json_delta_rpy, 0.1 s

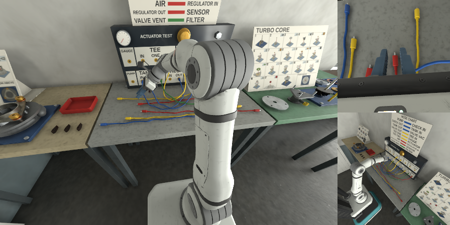R 551 233 914, 0 69 -72, 100 0 -1, 23. Base. Camera 6 139 1278, 72 -10 -69, -14 -99 0

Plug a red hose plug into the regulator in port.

{"arm": {"position": {"x": 0.1, "y": 0.2, "z": -0.9}}}
